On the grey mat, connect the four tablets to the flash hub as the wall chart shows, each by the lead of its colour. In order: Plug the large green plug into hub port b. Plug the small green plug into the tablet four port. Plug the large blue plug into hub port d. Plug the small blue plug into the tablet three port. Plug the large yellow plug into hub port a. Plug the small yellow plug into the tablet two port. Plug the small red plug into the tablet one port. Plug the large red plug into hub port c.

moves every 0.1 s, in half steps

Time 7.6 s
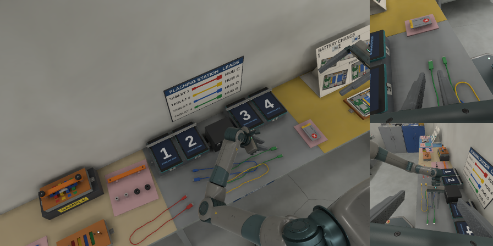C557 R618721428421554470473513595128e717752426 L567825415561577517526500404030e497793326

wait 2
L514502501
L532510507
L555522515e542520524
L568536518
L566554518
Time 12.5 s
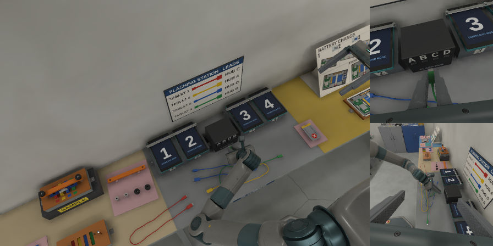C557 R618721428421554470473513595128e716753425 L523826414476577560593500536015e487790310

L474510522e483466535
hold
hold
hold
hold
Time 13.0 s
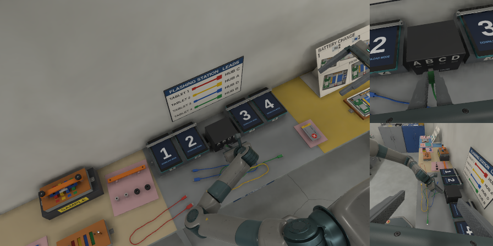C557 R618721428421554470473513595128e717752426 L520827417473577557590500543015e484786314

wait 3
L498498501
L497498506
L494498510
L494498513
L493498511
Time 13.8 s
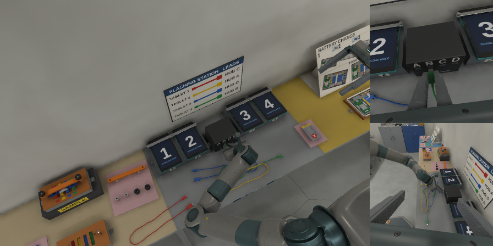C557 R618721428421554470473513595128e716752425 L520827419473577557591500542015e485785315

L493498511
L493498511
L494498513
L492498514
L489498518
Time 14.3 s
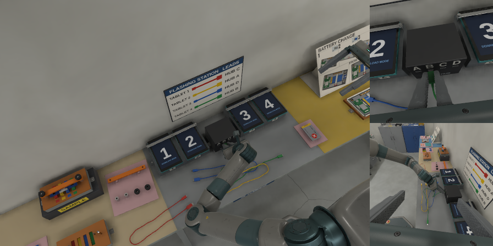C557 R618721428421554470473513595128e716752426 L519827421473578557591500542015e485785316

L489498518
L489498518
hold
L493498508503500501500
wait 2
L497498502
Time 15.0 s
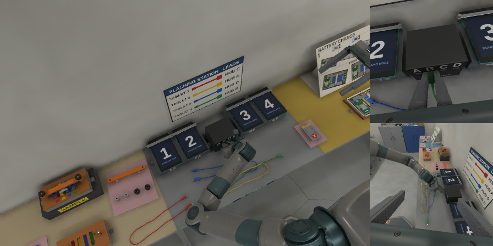C557 R618721428421554470473513595128e716753426 L518827422473578556591500542015e485785317

L500498496
L500498493
hold
L501498495
hold
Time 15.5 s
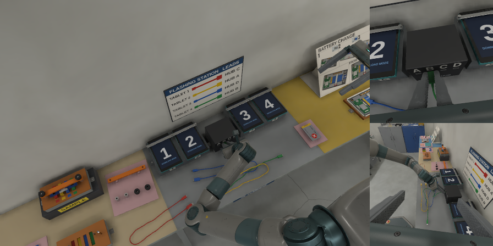C557 R618721428421554470473513595128e716752426 L518827422473577557591500542015e485785316

hold
hold
L501498495500500500510
L501498495500500500507
hold
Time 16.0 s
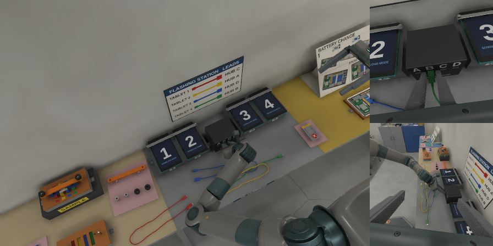C557 R618721428421554470473513595128e717752425 L519827421473577558591500542022e485785316

hold
L503488489
L509470476500504500500
L519454466500512500500
L529450462500528500500
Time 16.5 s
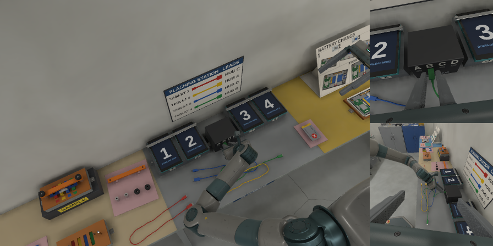C557 R618721428421554470473513595128e716752425 L520823418475577558592500539022e484784315

L537456465500540500500
L543464471502548499500
L551474475501552497500e460458470
L557482479501554497500
L561488481500554500500
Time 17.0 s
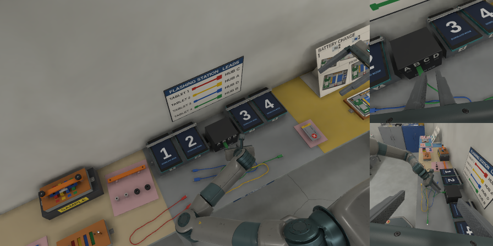C557 R618721428421554470473513595128e716753426 L528817413493577563599500511022e476777309

L564496484502554499500
L565498485502552499500
L564504486501552497500
L564504486501552497503
L565504488502554499500
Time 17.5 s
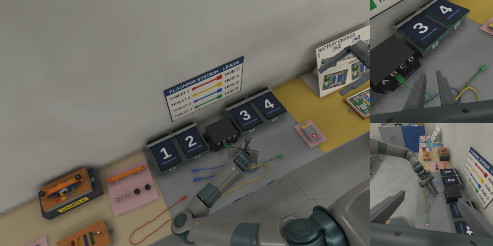C557 R618721428421554470473513595128e716753426 L541817411516577562597500475025e473773307

L566504487502554499500e488470516
L565506485502554499500
L563508485500552500500
L562508483499552498500
L562508483501552497500
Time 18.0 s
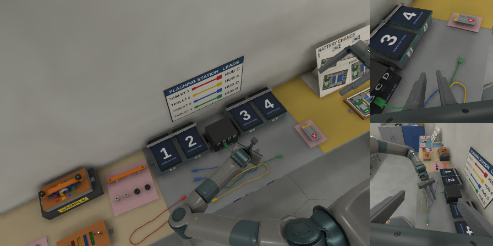C557 R618721428421554470473513595128e716752425 L555819408539577551580500440025e471768310

L562510483501554497500
L562512483502554499503
L560512484502554499500
L559514482500552500500
L556514481502550499500
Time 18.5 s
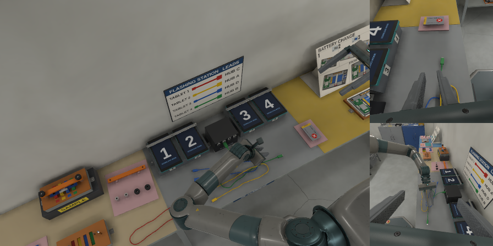C557 R618721428421554470473513595128e716752425 L567822405555576534553500415028e472765318

L552514482502546499500
L544514484502538499500
L532510488500528500500e516498535
Le510496525
L509502495
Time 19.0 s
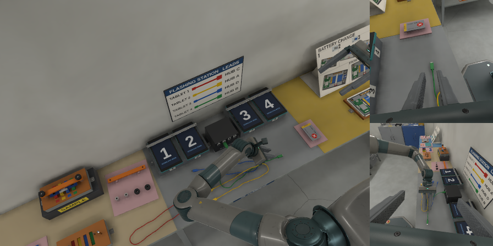C557 R618721428421554470473513595128e717752425 L574825403562576522533500406028e476765325

hold
hold
hold
L514502504
L530510508
L553524516
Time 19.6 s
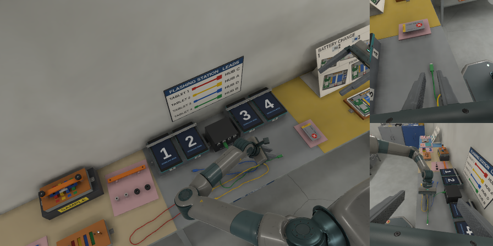C557 R618721428421554470473513595128e717752425 L576825404562576521533500406028e477765327

L568538521
L566554522
L557566518
L541568511
L529560506
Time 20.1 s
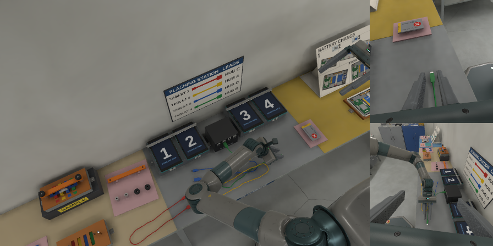C557 R618721428421554470473513595128e716752426 L588837408562576521533499406028e486773334

L520546502
L511530503
L507516500
hold
L501502497
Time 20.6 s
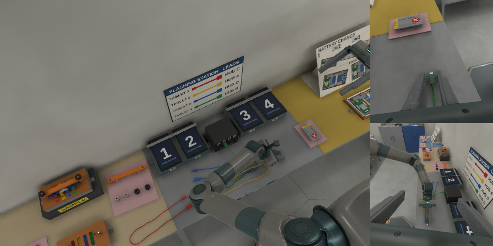C557 R618721428421554470473513595128e717752426 L590842409562576521533500406028e489777335

hold
hold
hold
L499498498500500500472
hold
hold
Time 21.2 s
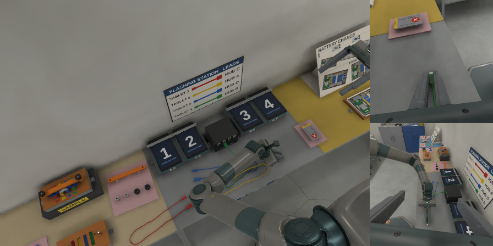C557 R618721428421554470473513595128e717752425 L590842409562576521533500406013e489778335

hold
L501486502
L502466508500496500500
L505448516500486500500
L505442520500472500500
L507444524502460499500
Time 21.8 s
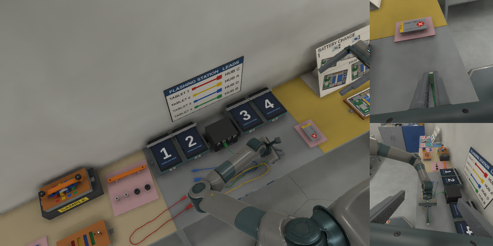C557 R618721428421554470473513595128e717752426 L591838410561576523537500407011e489776336

L506448527502454499500e508512498
L505450529502450499500e515518503
L506450534502450499500e526522508
L508454537500448500500
L508458542500448500500
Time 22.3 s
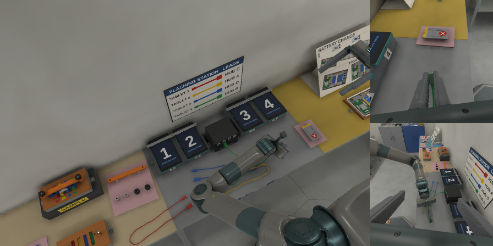C557 R618721428421554470473513595128e716752426 L592828416551576541563500423011e492779336

L510462545500448500500
L508468546503450501500
L509474548503450501500
L510478550503448501500
L513484550500448500500
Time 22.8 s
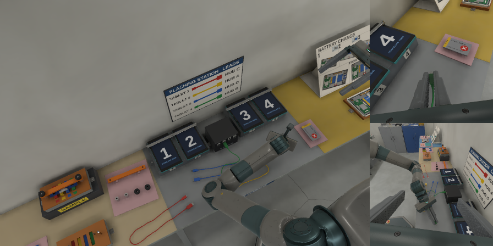C557 R618721428421554470473513595128e716752425 L594821427532576557588500452011e504787342

L513488550500448500500
L513494550500450500500
L510498550501450502500e588520541
L512498549501450502500e575492558
L510500550501448502500e557456578
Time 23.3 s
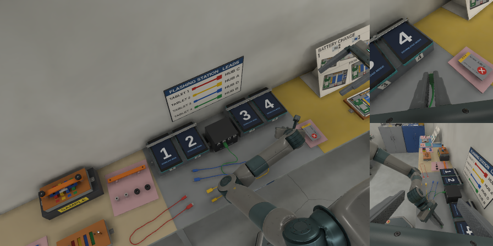C557 R618721428421554470473513595128e716752426 L596820436513576564598500481011e521792350

L510500550503448501500e548432590
L507504549500450500500e550428587
L504506546500450500500e559438574
L499510547500450500500e568450562
L494514542500452500500e568462551
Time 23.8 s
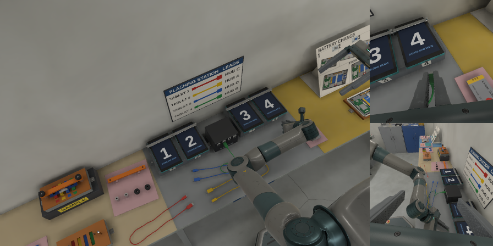C557 R618721428421554470473513595128e716752426 L598822447487576564598500519011e532780366

L488520535500454500500e564474539
L485522530500464500500e548476530
L483522526502476499500e529472527
L485516522502486499500e513470523
hold
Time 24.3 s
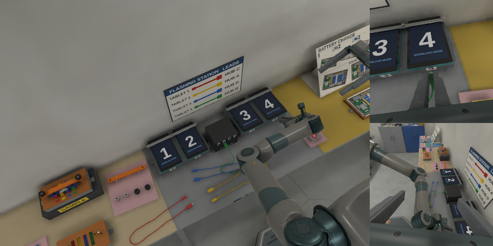C557 R618721428421554470473513595128e716752426 L596826454473576559591500541011e540774372

hold
L499498498500500500500
L499498498
hold
hold
L498498501499500498500e503492505
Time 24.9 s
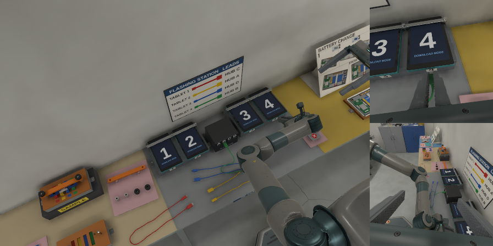C557 R618721428421554470473513595128e716752426 L595827455472576559590500543011e540773373

L496498505497498499500e502482511
L493498508e501474513
L494498510e502472515
L493498511499500498500e499472514
L493498511e496472514
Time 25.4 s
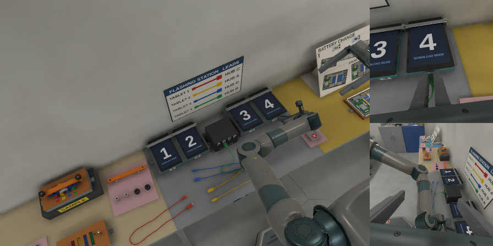C557 R618721428421554470473513595128e716752426 L595827457472576558590500543011e540769375

L491498512e498474513
L489498513e499474514
L488498519e501474513
L487498521e501474513
hold
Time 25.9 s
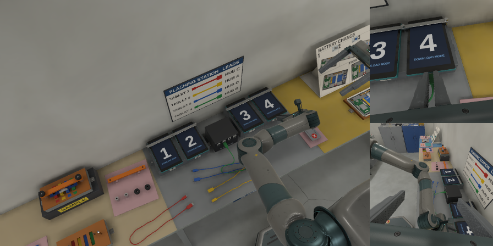C557 R618721428421554470473513595128e716752426 L594827459473578557590500543011e539763378

hold
L493498511
hold
hold
L495498503e502494503
L500498496e500490504
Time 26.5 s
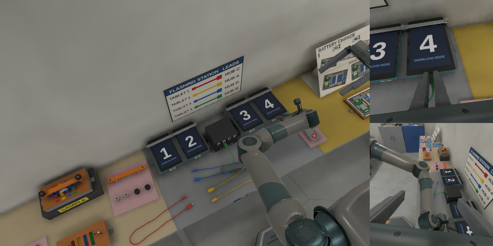C557 R618721428421554470473513595128e716752426 L594827459473578557590500543011e539762378

Le500490504
L499498494
L500498496
hold
L500498496
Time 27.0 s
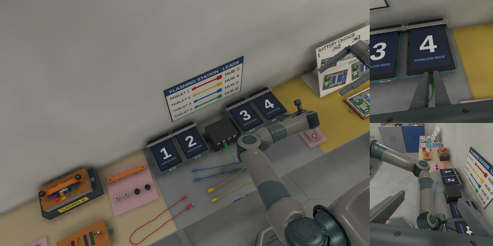C557 R618721428421554470473513595128e716752426 L594827459473577558590500543011e539761379

hold
L500498496500500500513
hold
hold
hold
L503486489
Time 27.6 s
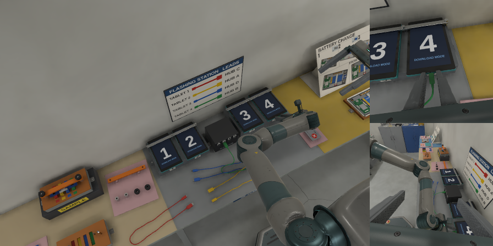C557 R618721428421554470473513595128e716752426 L594827458472577558590500543024e539761379

L509468476
L511442455500502500500e484460512
L502418432500504500500e467438515
L476410419498506501504e437430506
L440418417498508501500e406440489
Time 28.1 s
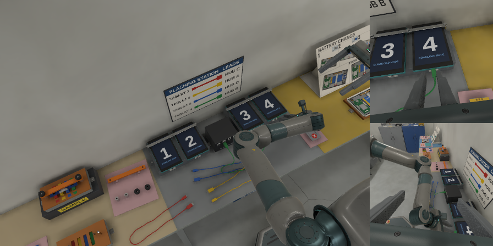C557 R618721428421554470473513595128e716752426 L595816450474576559591500541028e534753380

L407432422498508501503e382450471
L386444427498510501500
L378450429498510501500
L375452431498510501500
L375454431498510501505e363458422
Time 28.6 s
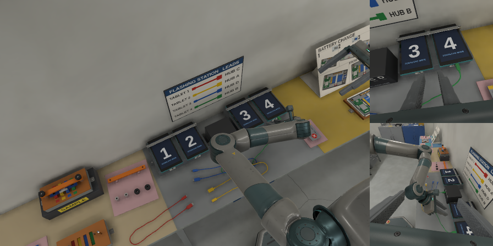C557 R618721428421554470473513595128e716752426 L574805436478577560594500535031e509745372

L373454432500510500500e367452413
L372454431500510500503
L374454430497512499500
L375454431497512499503
L375454431498510501500e386452370
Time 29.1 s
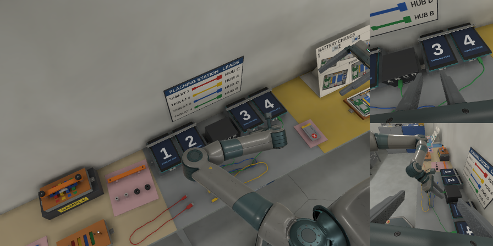C557 R618721428421554470473513595128e717752426 L550796423483577561596500527042e482735352

L375454431500510500500e396450359
L375454431500510500500e404446350
L375454431500510500505
L376454433498512501500
L376454433498512501503
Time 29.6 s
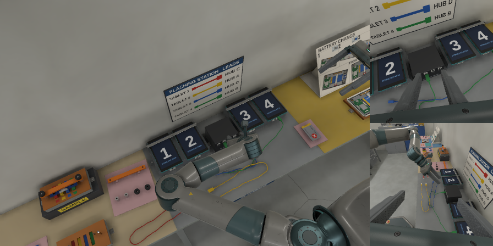C557 R618721428421554470473513595128e717752425 L525787410487577562598500520047e463726322

L376454433500512500500e452460325
L378454432499510498503
L378454432499510498500
L378454432500510500503
L376452433500512500500
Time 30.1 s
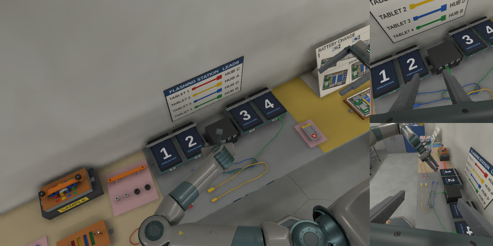C557 R618721428421554470473513595128e717752425 L501778397492578563599500512056e456719286

L377454435500510500500
L381454437500510500500
L395460443500508500504
L415466452500508500500
L441476465
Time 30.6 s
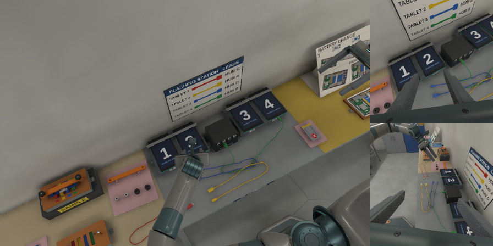C557 R618721428421554470473513595128e717752425 L478770385497578563600500506060e458718260

L466484481
hold
hold
hold
hold
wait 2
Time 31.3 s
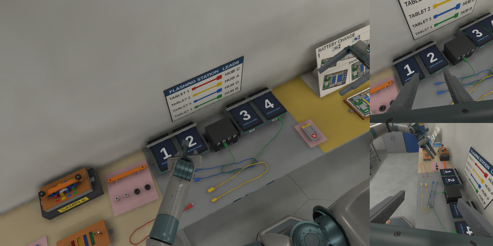C557 R618721428421554470473513595128e717752425 L473769383497578563600500505060e459718257

L503500498
hold
hold
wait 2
B499506500
B497516500
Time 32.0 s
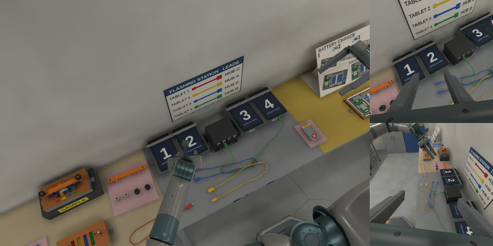C557 R618721428421554470473513595128e716752425 L473769382497578563600500505060e458718256

B495529500
L493500492 B494541500
B492551500
B491558500
B490564500
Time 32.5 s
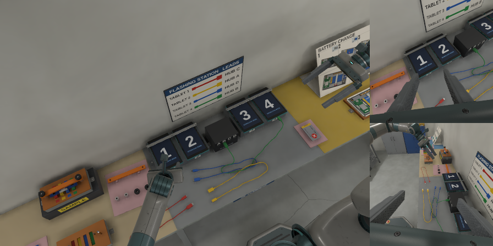C557 R599721415421554470473513595128e698752413 L455769370497578563600500505060e440718244

B490567500
B489568500
B489567500
B490564500
B491557500
